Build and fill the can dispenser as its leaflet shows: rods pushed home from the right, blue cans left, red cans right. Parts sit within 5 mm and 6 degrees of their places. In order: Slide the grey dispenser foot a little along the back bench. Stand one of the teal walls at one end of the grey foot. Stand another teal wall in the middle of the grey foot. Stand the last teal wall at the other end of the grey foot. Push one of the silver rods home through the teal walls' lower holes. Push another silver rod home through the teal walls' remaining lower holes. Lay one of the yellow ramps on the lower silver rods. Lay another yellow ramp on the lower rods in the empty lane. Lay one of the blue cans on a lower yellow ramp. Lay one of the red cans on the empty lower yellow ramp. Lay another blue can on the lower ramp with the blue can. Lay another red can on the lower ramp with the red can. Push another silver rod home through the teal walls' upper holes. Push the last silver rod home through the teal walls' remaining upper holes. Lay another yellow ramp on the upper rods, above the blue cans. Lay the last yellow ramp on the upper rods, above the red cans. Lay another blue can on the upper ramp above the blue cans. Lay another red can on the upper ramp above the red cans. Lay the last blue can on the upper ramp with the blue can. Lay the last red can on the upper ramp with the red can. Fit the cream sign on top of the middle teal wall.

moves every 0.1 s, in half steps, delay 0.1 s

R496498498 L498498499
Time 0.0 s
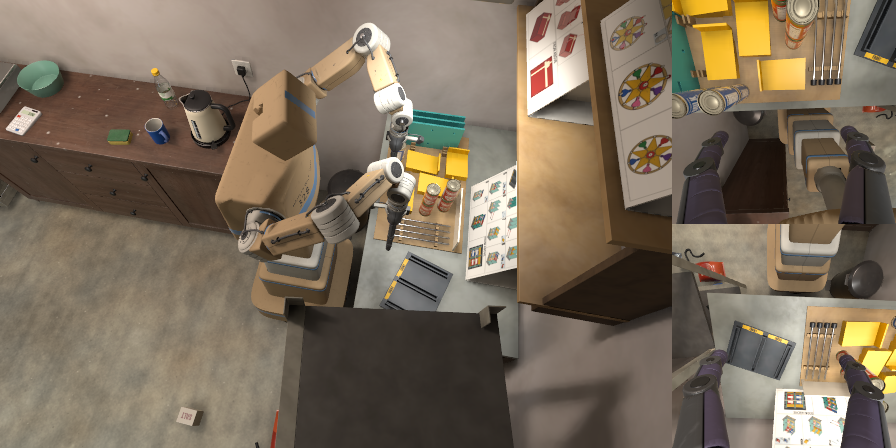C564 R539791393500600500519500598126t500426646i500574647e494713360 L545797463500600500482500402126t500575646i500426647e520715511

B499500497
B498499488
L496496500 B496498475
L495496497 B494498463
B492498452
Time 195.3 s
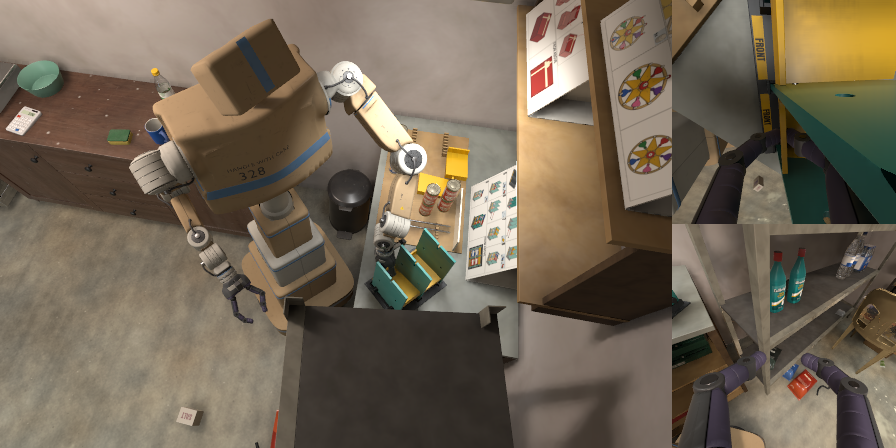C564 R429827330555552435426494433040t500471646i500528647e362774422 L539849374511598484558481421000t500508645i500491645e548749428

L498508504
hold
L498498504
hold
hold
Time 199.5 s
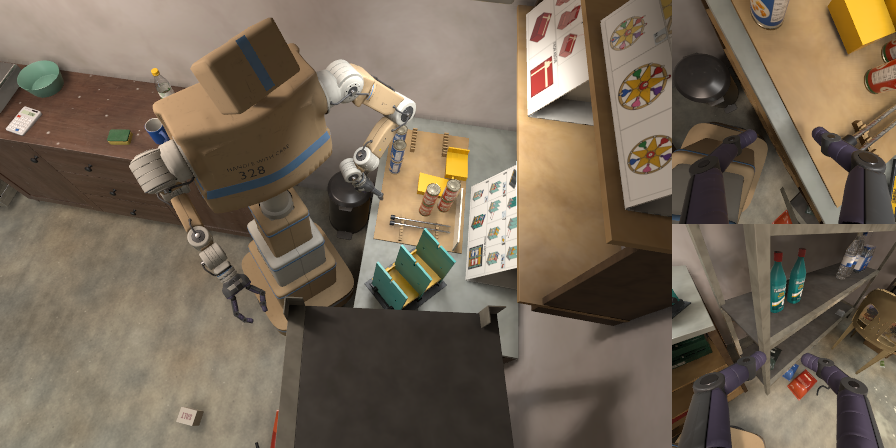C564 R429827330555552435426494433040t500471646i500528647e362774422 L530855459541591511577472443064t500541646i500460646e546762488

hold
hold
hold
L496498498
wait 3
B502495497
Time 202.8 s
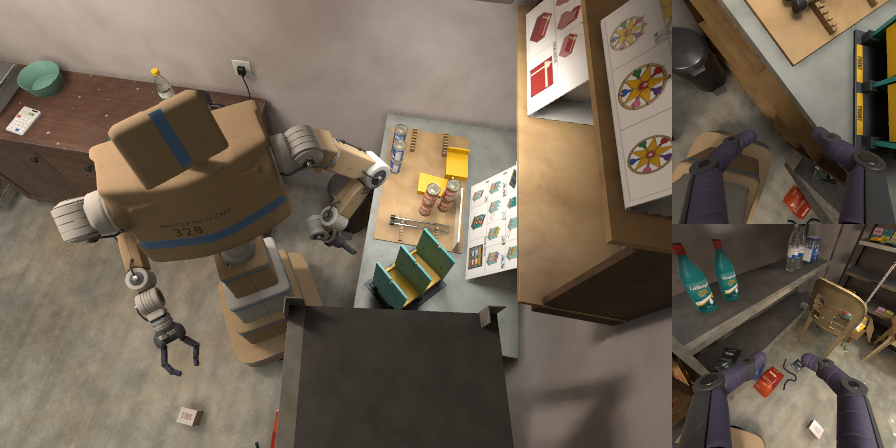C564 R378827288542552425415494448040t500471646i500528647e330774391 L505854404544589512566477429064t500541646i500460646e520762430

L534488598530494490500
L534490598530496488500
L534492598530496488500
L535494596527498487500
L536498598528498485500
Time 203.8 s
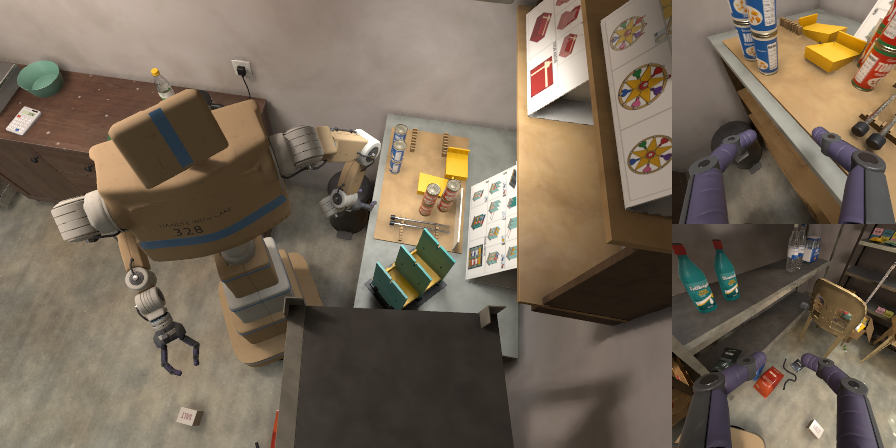C564 R378826288542552425415494448040t500471646i500528647e330774391 L525851457560559554569496428064t500541646i500460646e515759446

L538474568528492476500
L537468561530492477500
L537464552530492477500
L536462545528492476500
L536462540527490478500
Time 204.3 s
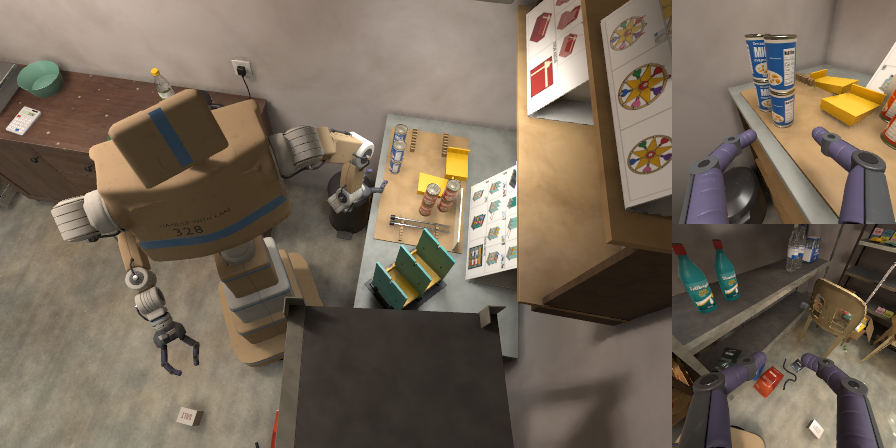C564 R378826289542552425415494448040t500471646i500528647e330774391 L536844475566530569573499432064t500541646i500460646e509762446

L533464532525490481500
L529468528522492482500
L520474519516494486500
L513482511512496490500
L506488505
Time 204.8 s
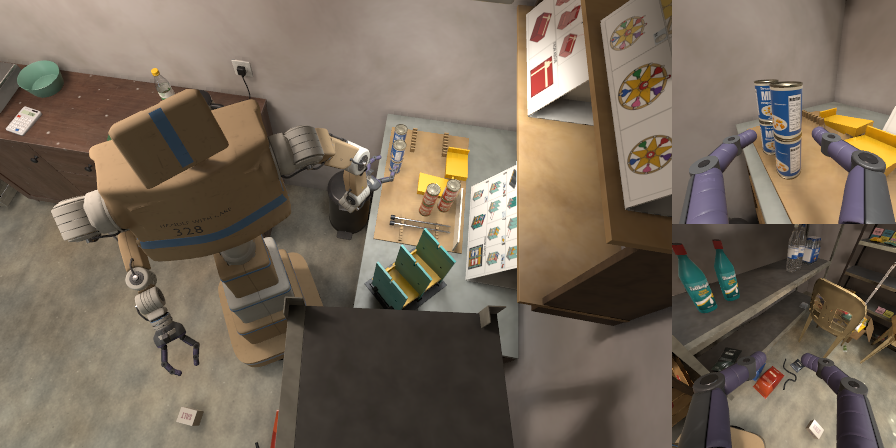C564 R378826288542552425415494448040t500471646i500528647e330774391 L544835484563503578578500437064t500541646i500460646e507767441

hold
L498496499
hold
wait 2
L499498497
hold
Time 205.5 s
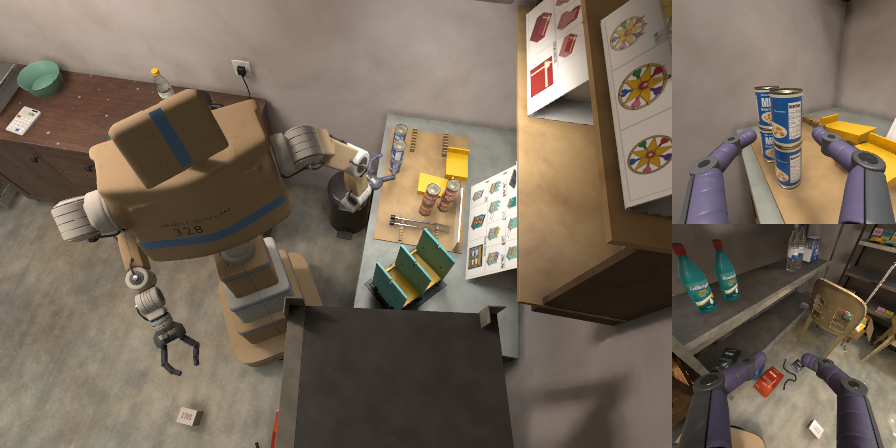C564 R378826288542552425415494448040t500471646i500528647e330774391 L545834485562500578578500438064t500541646i500460646e506768440

hold
hold
L513496513
L528494530
L535494538
L533496537
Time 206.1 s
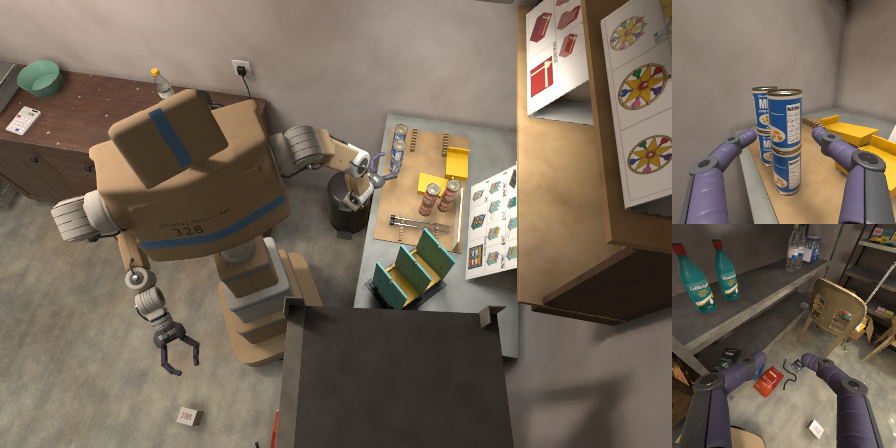C564 R378826288542552425415494448040t500471646i500528647e330774391 L548834488562500578578500438064t500541646i500460646e507768440

L525498530
L516498521
L507496513
hold
L500496500
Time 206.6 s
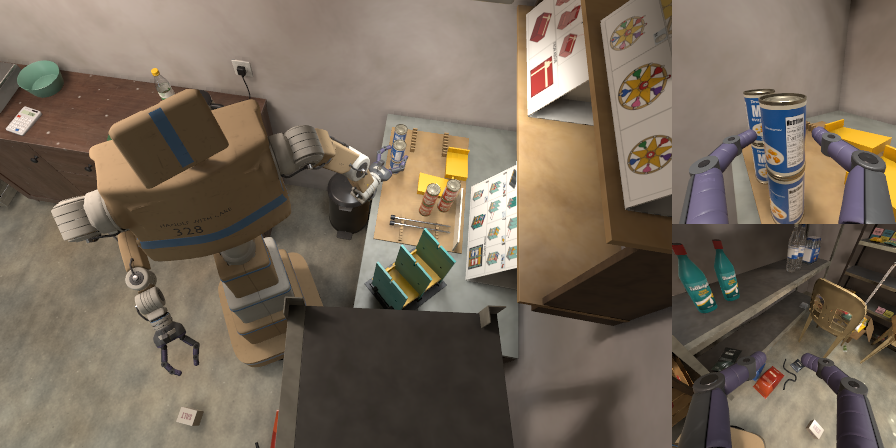C564 R378826288542552425415494448040t500471646i500528647e329774391 L555834495562500578578500438064t500541646i500460646e507769438

hold
hold
Lt500495500i500505500
hold
Lt500495500i500505500
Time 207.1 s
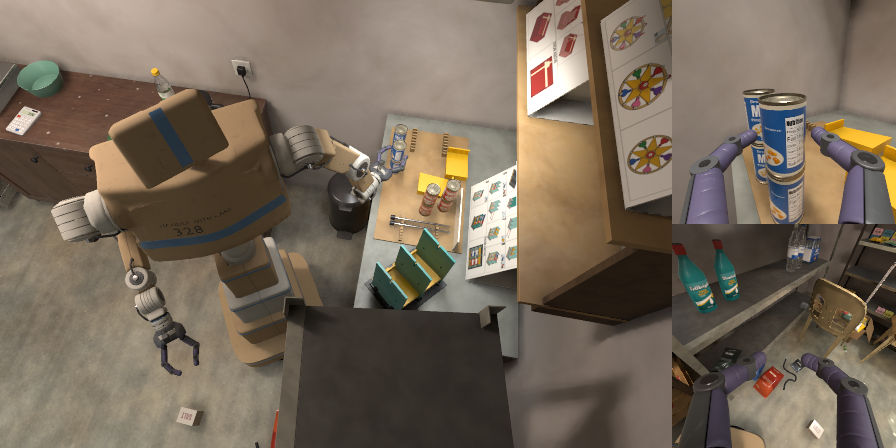C564 R378826288542552425415494448040t500471646i500528647e329774391 L555834495562500578578500438059t500538646i500462646e507769438

Lt500495500i500505500
Lt500495500i500505500
Lt500495500i500505500
Lt500499500i500501500
Lt500488497i500518496
Lt500476492i500535487
Lt500468487i500545479
Lt500469488
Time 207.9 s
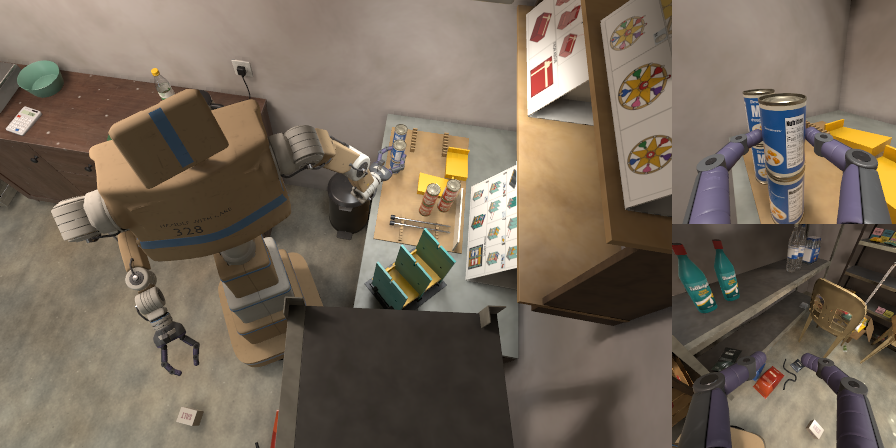C564 R378826288542552425415494448040t500471646i500528647e329774391 L555834495562500578578500438044t500530645i500469646e507769438

Lt500468488i500545479
L498494499
L496480498
L497462501
L500458500
L501464498
L499476497
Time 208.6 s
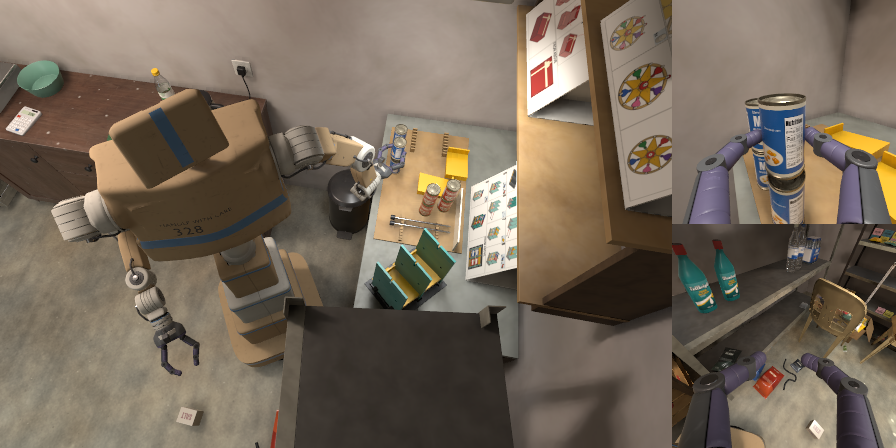C564 R378826289542552425415494448040t500471646i500528647e329774391 L555829495562501578578500438044t500530645i500469646e511763444

hold
hold
L498496499
L500496496
L501494476499504506500
L503494454496508513500
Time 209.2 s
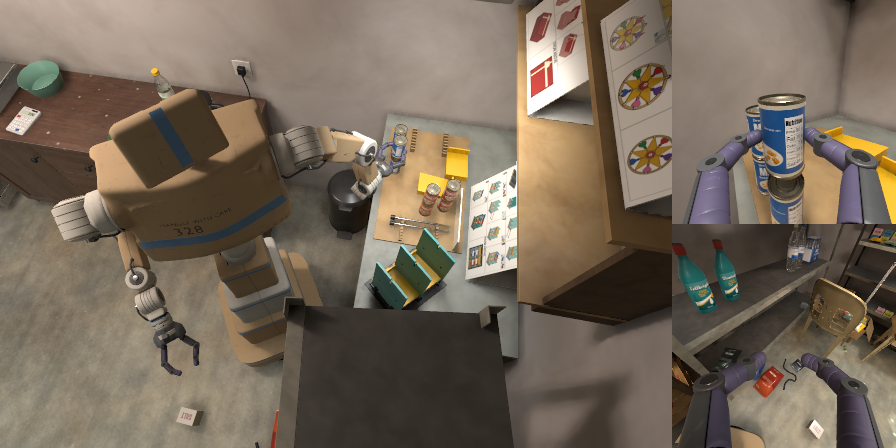C564 R378826289542552425415494448040t500471646i500528647e329774391 L555827495562500578578500438044t500530645i500469646e512760446

L505494436490510520500
L509494424485512521500
L510496422480514521500
L509498428476516521500
L507500436472516520500
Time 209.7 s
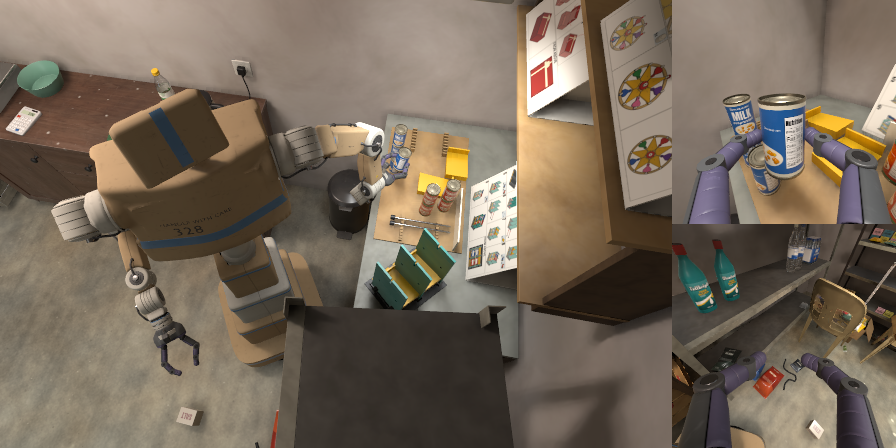C564 R378826288542552425415494448040t500471646i500528647e329774391 L557827478568519571572505430044t500530645i500469646e518752450

L506502438470514519500
L504504442470512516500
L504504442470514516500
L503504441470512516500e548446470
L498504441468512515500e546442467
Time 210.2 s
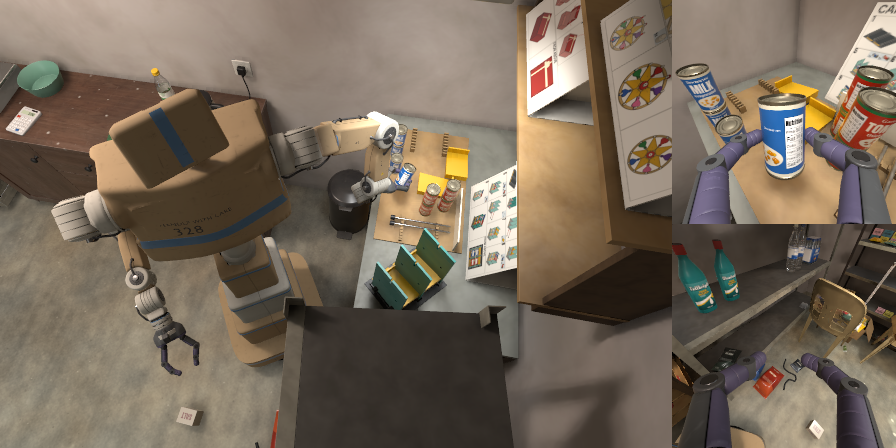C564 R378826289542552425415494448040t500471646i500528647e329774391 L559829462571547553561496421044t500530645i500469646e528740448

L495504439468512515500
L496502442468510515500
L494502441468510515500
L494502441468512515500
L493502438468514515500
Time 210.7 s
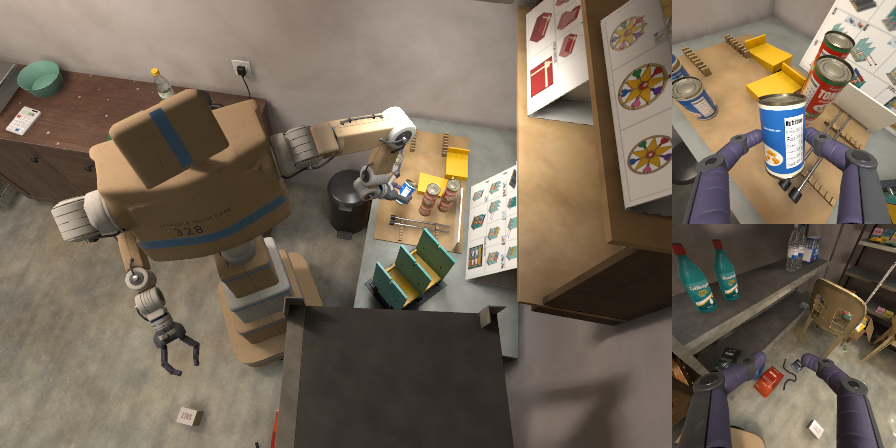C564 R378827288542552425415494448040t500471646i500528647e329774391 L558832446566569529555481419044t500530645i500469646e537727440

L493502438466514514500
L489504441468514515500
L489504441468516515500
L487506445470518516500
L485508445471518517500
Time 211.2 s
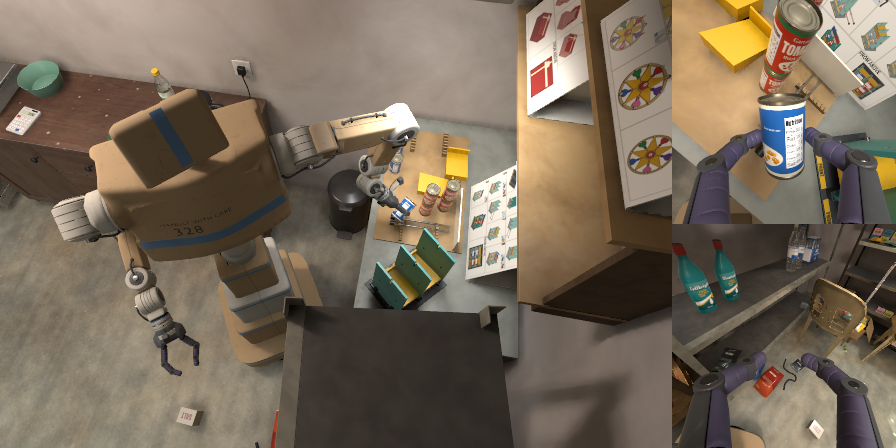C564 R378827288542552425415494448040t500471646i500528647e329774391 L556834429557582500549466420044t500530645i500469646e539723439

L483508445470518519500
L484508447471518517500
L487510446471518517500
L490512444470518516500
L493512443471516513500
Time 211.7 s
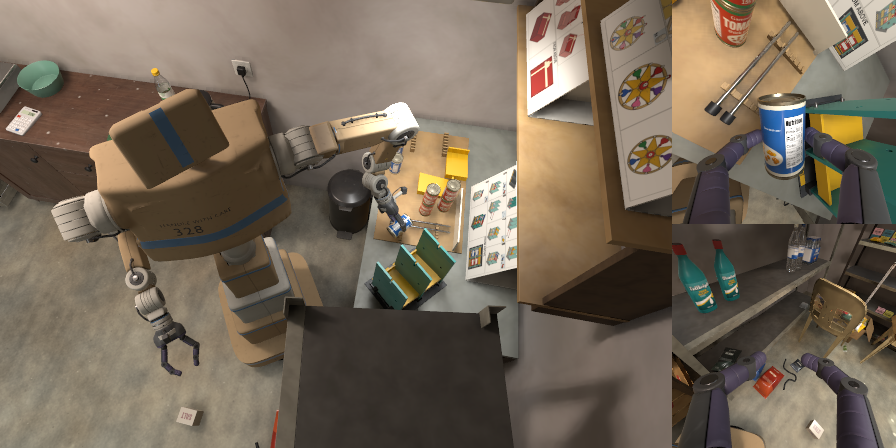C564 R378827288542552425415494448040t500471646i500528647e329774391 L552837415542586471544453423044t500530645i500469646e538723440

L496512446475514510500
L497508461480510508500
L497504474487506504500
L498500486
L498498495
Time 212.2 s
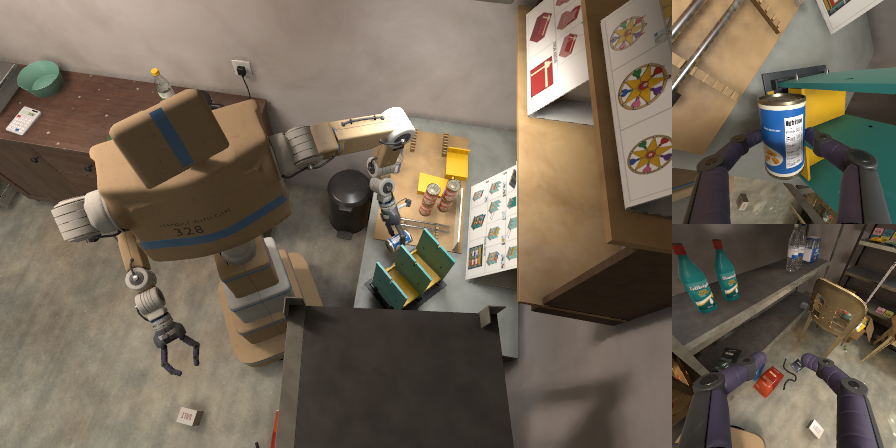C564 R378827288542552425415494448040t500471646i500528647e329774391 L551841402530581450540442429044t500530645i500469646e536729441

hold
hold
L504496491499502502500
L513494482498502504500
L517492479
